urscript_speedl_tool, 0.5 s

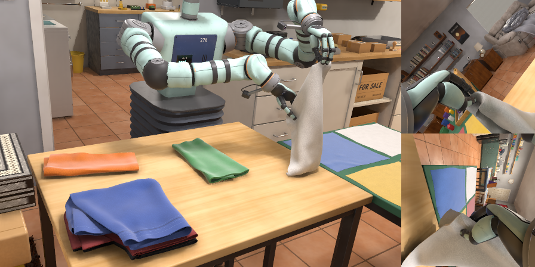R 315 371 1111, 36 70 -61, 85 2 53, 2, tips 14 35 103, 17 49 105, 3 49 104. L 356 190 1078, 13 93 -35, -32 37 87, 1, tips 13 -34 103, 18 -47 105, 4 -48 105. Base. Camera 1311, 2 37 93, 100 -6 0

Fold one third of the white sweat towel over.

speedl(in_tool([0.022, -0.007, -0.059, -0.01, 0.13, -0.01]), a=5) # right
rq_move(255) # right
set_thumb([0.000, 0.004, -0.002]) # right
set_index([0.001, -0.002, -0.001]) # right
set_middle([0.000, 0.000, 0.000]) # right
speedl(in_tool([0.013, 0.001, -0.005, 0.00, 0.10, 0.23]), a=5) # left
rq_move(255) # left
set_thumb([0.000, 0.000, 0.000]) # left
set_index([0.000, 0.000, 0.000]) # left
set_middle([0.000, 0.000, 0.000]) # left
set_base([0.000, 0.000, 0.000])
